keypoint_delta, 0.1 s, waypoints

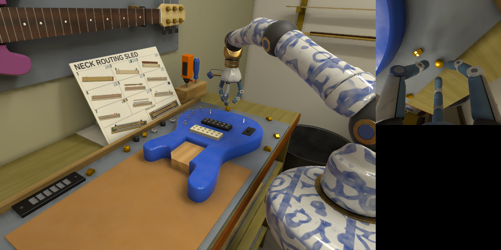R 188 397 1026, 1 100 -1, 37 0 93, 40, tips 0 -30 147, 24 14 147, -23 13 147. Base. Camera 459, 1 45 89, 100 -3 0

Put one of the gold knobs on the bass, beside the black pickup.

R500512499502500507498500497t500504500i499499500m501499500 B500501500
